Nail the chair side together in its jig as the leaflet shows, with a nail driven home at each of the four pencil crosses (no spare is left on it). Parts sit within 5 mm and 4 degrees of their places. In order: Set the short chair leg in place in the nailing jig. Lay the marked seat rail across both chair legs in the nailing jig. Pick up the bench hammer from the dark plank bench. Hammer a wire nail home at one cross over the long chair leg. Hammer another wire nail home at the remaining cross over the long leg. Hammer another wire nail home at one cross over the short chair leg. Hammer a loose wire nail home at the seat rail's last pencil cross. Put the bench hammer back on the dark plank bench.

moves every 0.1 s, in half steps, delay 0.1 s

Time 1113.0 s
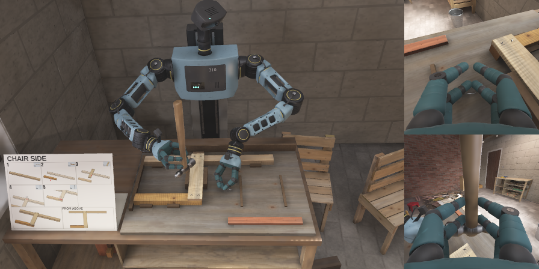C538 R465714481577499436436499423016t519484630i519516631m481517630r481483630e389724585 L501760489466568435411498545006t519510631i519488632m481494630r481507630e582714570

L503500497539492478500
L504502498541492480500
L504502498541492480500
L503504497538494480500
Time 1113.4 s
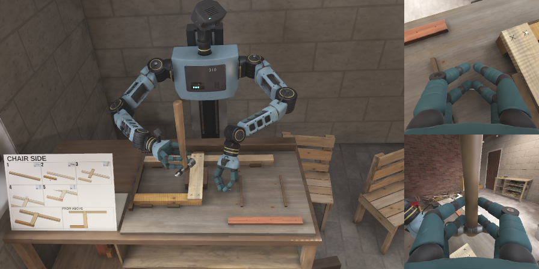C538 R465714481577499436436499423016t519484630i519516631m481517630r481483630e389724585 L502760489477584451409499541004t519510631i519490631m481494630r481507630e575710566

L501504496536494483500
L500506497534496485500
L498506496530496486500
L497506497526498488500
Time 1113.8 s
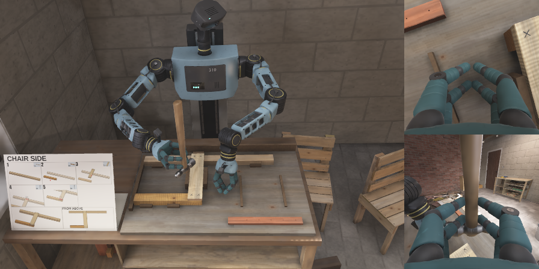C538 R465714481577499436436499423016t519484630i519516631m481517630r481483630e389724585 L502762488488595471408500538004t519510631i519490631m481494630r481507630e562707562

L498504499521498491500
hold
hold
hold
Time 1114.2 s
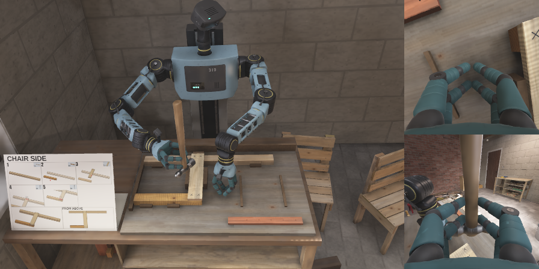C538 R464714481577499436436499423016t519484630i519516631m481517630r481483630e389724585 L502763487493598482407500537004t519510631i519490631m481494630r481507630e551706560

hold
hold
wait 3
L505498504
hold
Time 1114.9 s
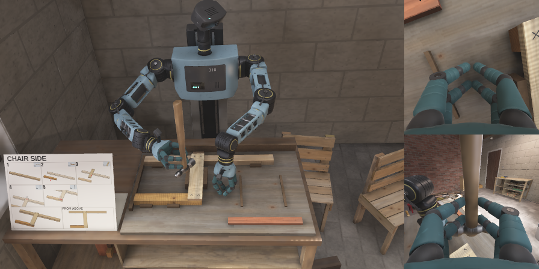C538 R465714481577499436436499423016t519484630i519516631m481517630r481483630e389724585 L502763487493598482407500537004t519510631i519490631m481494630r481507630e551706560

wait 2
L502500504
hold
L502502504
L502504504
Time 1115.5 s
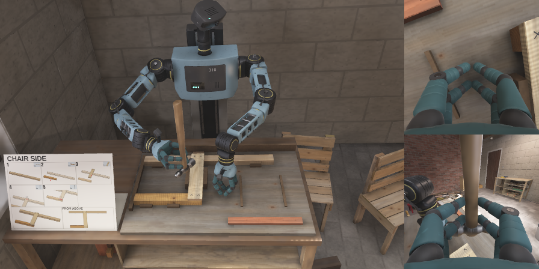C538 R465714481577499436436499423016t519484630i519516631m481517630r481483630e389724585 L502763487493598482407500537004t519510631i519490631m481494630r481507630e551706560

L502504504
hold
L502500504
L502500504
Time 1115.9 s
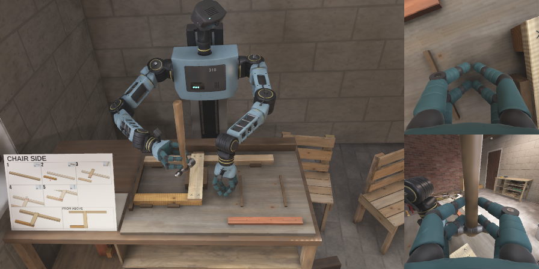C538 R465714481577499436436499423016t519484630i519516631m481517630r481483630e389724585 L502764487493598482407500537004t519510631i519490631m481494630r481507630e551706560

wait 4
L502500504
hold
hold
hold
L502498501
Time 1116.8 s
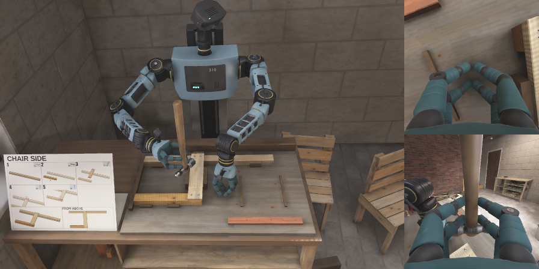C538 R465714481577499436436499423016t519484630i519516631m481517630r481483630e389724585 L502765487493598482407500537004t519510631i519490631m481494630r481507630e551706560

hold
L500496500
L498494499
L498494499
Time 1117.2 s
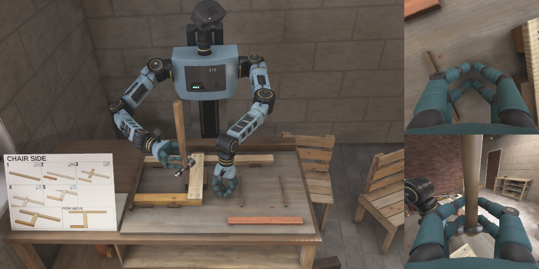C538 R465714481577499436436499423016t519484630i519516631m481517630r481483630e389724585 L502764487493598482407500537004t519510631i519490631m481494630r481507630e550706560

L500494500
L502496501
hold
hold
Lm500493501r500507501
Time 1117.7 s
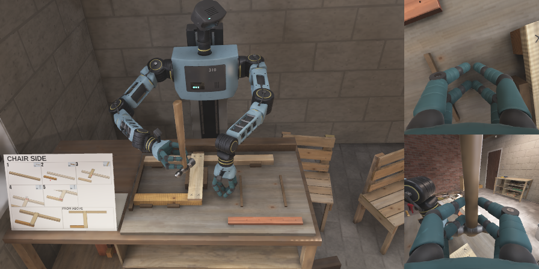C538 R465714481577499436436499423016t519484630i519516631m481517630r481483630e389724585 L502764486493598482407500537004t519510631i519490631m481494630r481507630e549706560

hold
hold
hold
hold
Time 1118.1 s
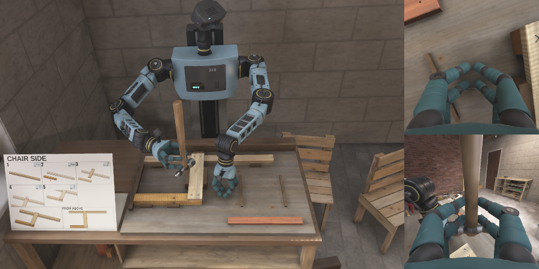C538 R465714481577499436436499423016t519484630i519516631m481517630r481483630e389724585 L502764486493598482407500537004t519510631i519490631m481487631r481514631e549706560

hold
hold
hold
hold
Lm500505500r500494500
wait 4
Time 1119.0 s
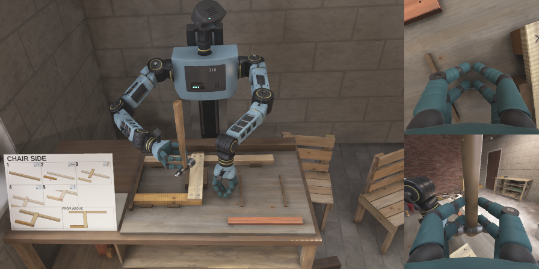C538 R465714481577499436436499423016t519484630i519516631m481517630r481483630e389724585 L502764486493598482407500537004t519510631i519490631m481491631r481508631e549706560

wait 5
L502500504
hold
hold
L502500504
hold
hold
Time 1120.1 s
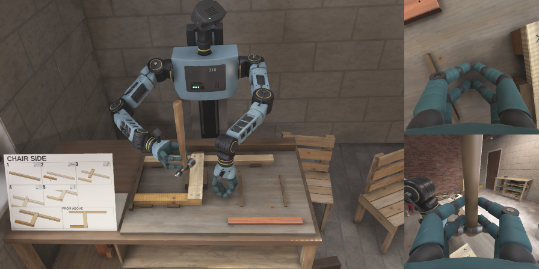C538 R465714481577499436436499423016t519484630i519516631m481517630r481483630e389724585 L502764486493598482407500537004t519510631i519490631m481492631r481508631e549706560

hold
hold
hold
L502500504
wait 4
L502500504
hold
hold
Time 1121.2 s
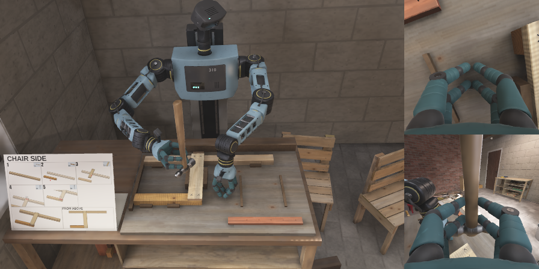C538 R465714481577499436436499423016t519484630i519516631m481517630r481483630e389724585 L502765486493598482407500537004t519510631i519490631m481492631r481508631e549706560

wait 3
Lr500501501
L503502503
hold
Lr500501501
hold
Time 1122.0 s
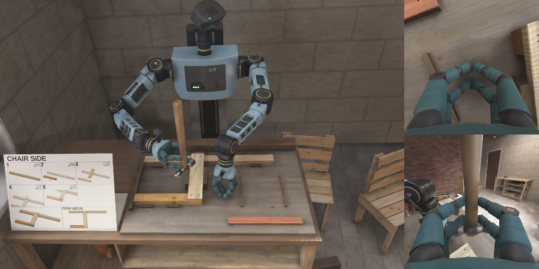C538 R464714481577499436436499423016t519484630i519516631m481517630r481483630e389724585 L502765486493598482407500537004t519510631i519490631m481492631r481508631e549706560

Lr500502501
hold
L502502504
L505502507r500503501
L507500511
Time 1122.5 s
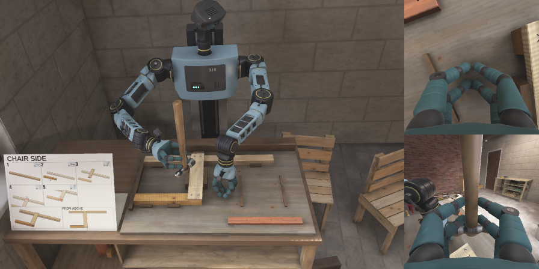C538 R464714481577499436436499423016t519484630i519516631m481517630r481483630e389724585 L502765486493598482407500537004t519510631i519490631m481492631r481508631e548706560

L508500515500498500500
L507500516
L508500518500496500500
L507498519
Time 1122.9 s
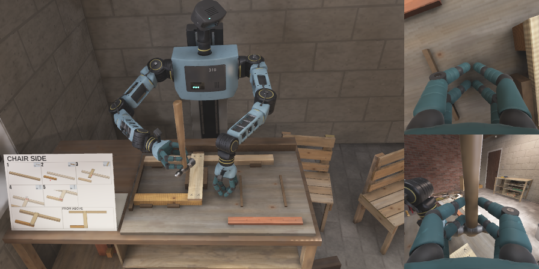C538 R465714481577499436436499423016t519484630i519516631m481517630r481483630e389724585 L503765488493598482407500536004t519510631i519490631m481492631r481509631e552707560

L507498519500496500500
L506498518r500501501
L507500516500496500500r500499501
L507500516500496500500r500498500
